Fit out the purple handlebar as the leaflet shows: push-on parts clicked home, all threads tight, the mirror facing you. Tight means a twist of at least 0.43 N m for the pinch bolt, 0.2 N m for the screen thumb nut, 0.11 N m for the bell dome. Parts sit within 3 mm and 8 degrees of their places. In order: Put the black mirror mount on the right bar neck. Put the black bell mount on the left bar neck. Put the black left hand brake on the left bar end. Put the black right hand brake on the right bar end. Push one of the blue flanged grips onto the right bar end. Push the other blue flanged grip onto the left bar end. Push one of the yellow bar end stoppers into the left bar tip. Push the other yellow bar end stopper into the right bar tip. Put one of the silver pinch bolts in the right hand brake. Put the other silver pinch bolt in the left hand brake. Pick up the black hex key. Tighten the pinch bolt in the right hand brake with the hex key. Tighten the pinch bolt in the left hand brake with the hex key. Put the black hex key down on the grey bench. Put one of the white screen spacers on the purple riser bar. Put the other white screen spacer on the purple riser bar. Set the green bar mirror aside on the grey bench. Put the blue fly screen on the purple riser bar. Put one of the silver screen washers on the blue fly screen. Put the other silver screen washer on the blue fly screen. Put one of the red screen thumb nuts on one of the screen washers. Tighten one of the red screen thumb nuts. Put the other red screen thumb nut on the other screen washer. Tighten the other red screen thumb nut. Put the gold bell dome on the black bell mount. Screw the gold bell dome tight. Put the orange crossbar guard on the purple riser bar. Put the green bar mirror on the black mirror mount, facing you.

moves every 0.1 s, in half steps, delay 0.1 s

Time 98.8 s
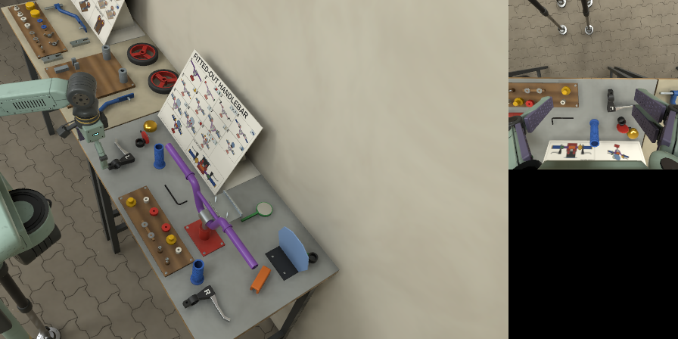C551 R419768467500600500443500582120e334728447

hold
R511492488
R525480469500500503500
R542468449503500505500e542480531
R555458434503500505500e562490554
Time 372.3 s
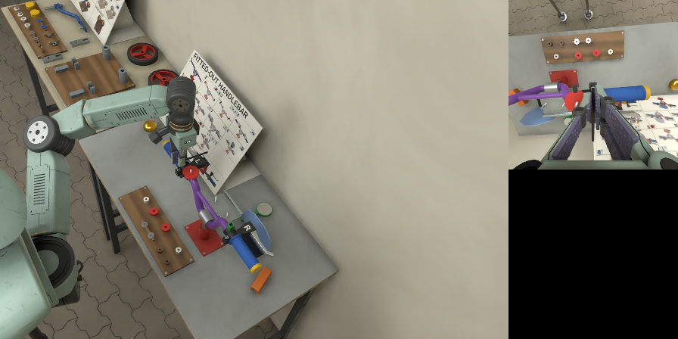C551 R483752454500600500450500586004e401728443

R500492500500482500500
R499490502500444500500e491472486
R497494503501406498500e484460478
R495498503501386498500
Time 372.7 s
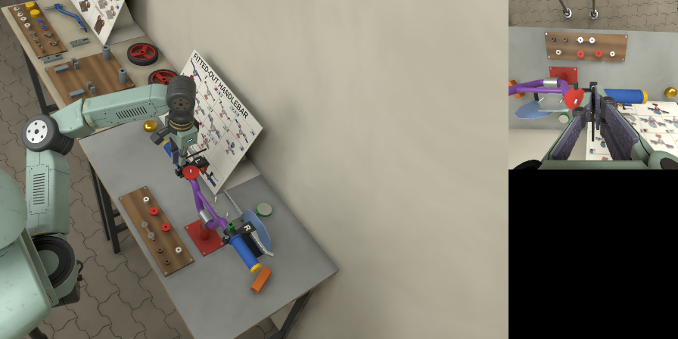C551 R483751454500600500434500575004e401725442

R495500503498384499500e489482488
R493498502498382499500e492490493
R494500500500384500500e494498498
R494500498500380500500e496504502
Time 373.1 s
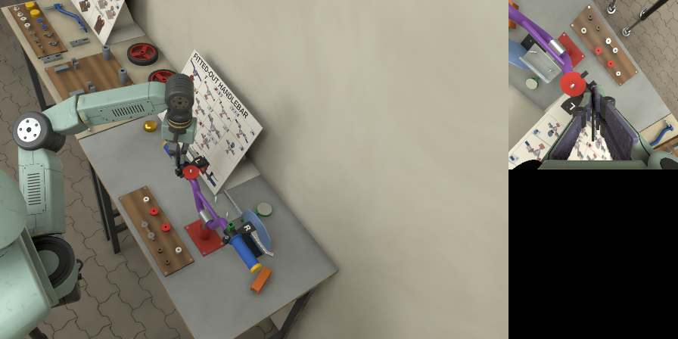C551 R482750455500600500400500501004e398720439

R494500498500380500500e496500499
R494500498500382500500e496500499
R495500496500380500500e497502500
R498500496500380500500e497500500
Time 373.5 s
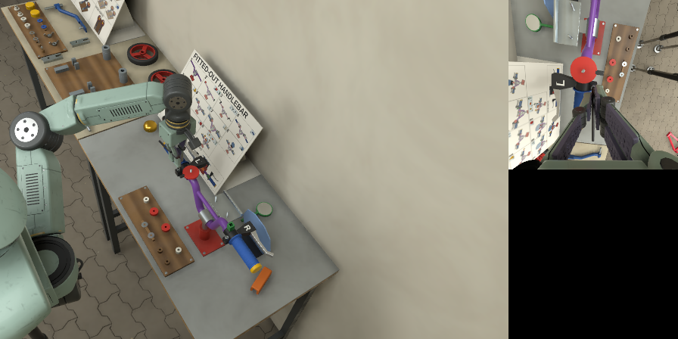C551 R481750454500600500427500431004e397720438

R500500494500380500500e500500500
R500500494500384500500e500502500
R500500494500382500500e500500500
R502500494500380500500e500498500
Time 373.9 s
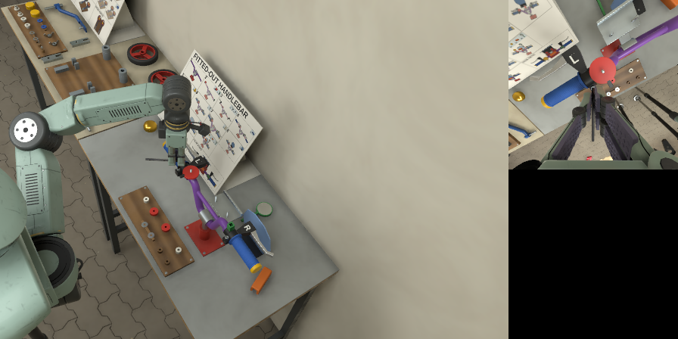C551 R480750453500600500516500401004e397720439

R504500495500382500500e502500501
R505500497500382500500e504502501
R505500497500380500500e503500500
R505500497500380500500e503494497
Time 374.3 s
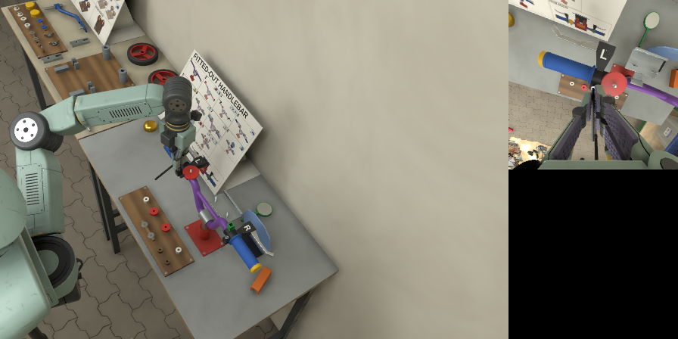C551 R481750452500600500586500449004e397720439

R506500500500382500500e506502502
R506500502500382500500e503498500
R506500502500382500500e503498500
R503498503500384500500e503496500
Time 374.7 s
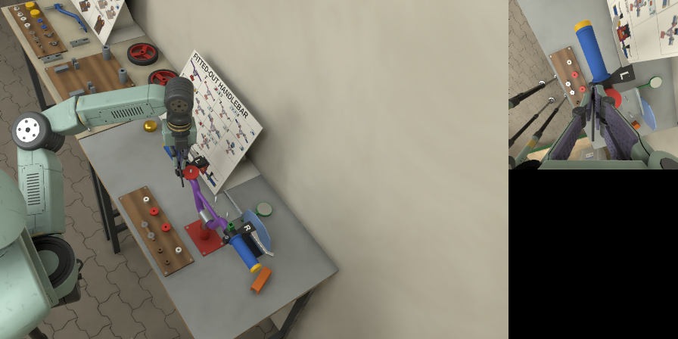C551 R482750452500600500594500535004e398720439

R505498504500392500500e503498500
R503500503500430500500
R502500501500472500500
R500500500
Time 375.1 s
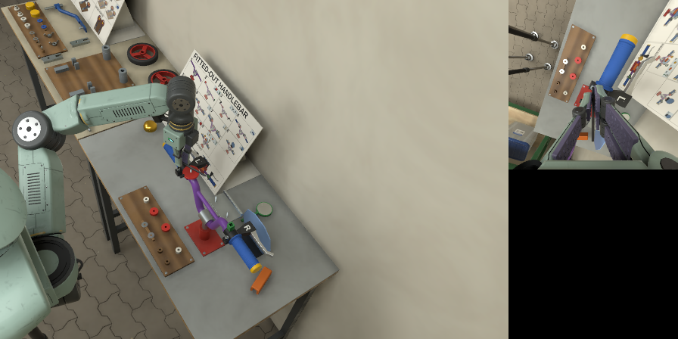C551 R483750453500600500548500588004e399719438

hold
R500502500
R500502500
R500504500
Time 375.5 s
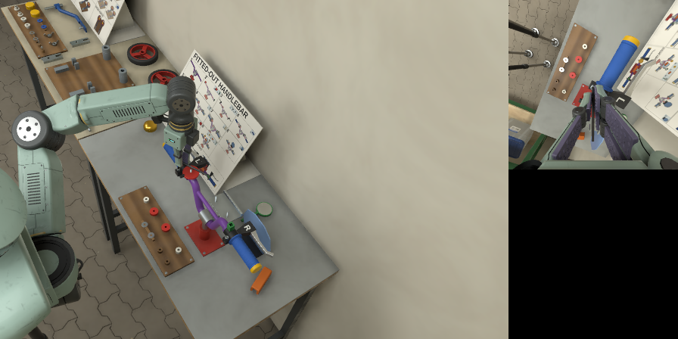C551 R483750453500600500546500589004e399718438

R500506500
R498506499500504500500
R498504499500510500500
hold
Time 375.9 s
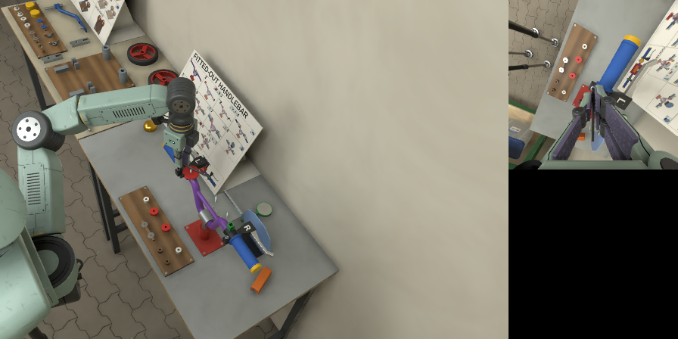C551 R483751453500600500546500589004e399719438

hold
hold
R498502499500548500500
R497502497498594499500e509544524
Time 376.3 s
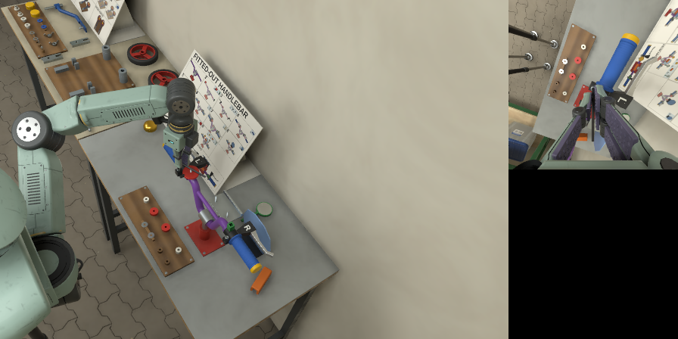C551 R483752453500600500550500587004e398719439

R495502496498614499500e504534517
R496502499500612500500e499516507
R496502499500612500500e496500499
R496502499500614500500e496500499
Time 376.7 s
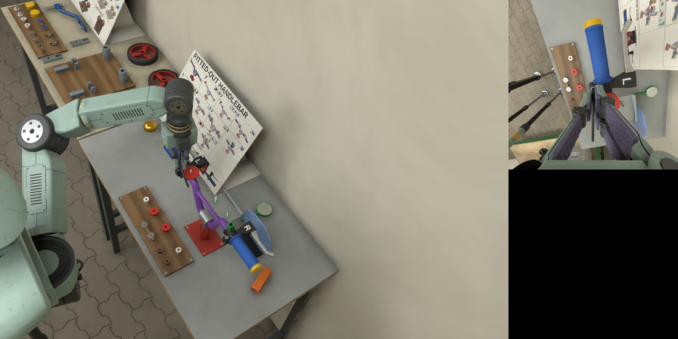C551 R482752452500600500596500530004e399725442

R494502500500612500500e494498498
R496502502500612500500e494498498
R495500503500614500500e497502500
R496500505500614500500e496498499
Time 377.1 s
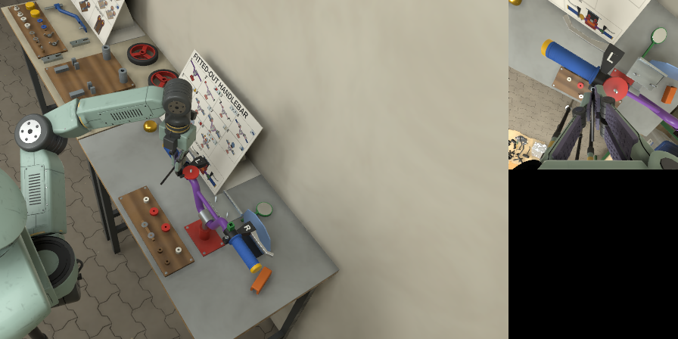C551 R481752452500600500586500449004e398725441

R498500506500612500500e500506503
R499500504500614500500e502502501
R500500506500614500500e502502501
R500500506500612500500e498498499
